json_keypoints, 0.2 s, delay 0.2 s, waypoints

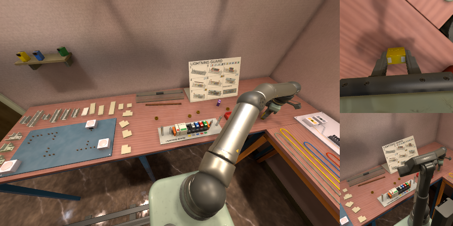R 375 -615 32, -1 0 -100, -65 76 0, 35. Base. Head -12 49. Camera 9 134 633, 65 -13 -75, -20 -98 0
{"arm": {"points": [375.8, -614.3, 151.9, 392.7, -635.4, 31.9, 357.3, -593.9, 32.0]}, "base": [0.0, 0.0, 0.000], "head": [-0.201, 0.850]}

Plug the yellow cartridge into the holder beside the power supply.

{"arm": {"points": [375.8, -614.2, 160.9, 389.5, -631.6, 40.9, 360.5, -597.7, 40.9]}, "base": [0.0, -0.1, 0.001], "head": [-0.200, 0.850]}
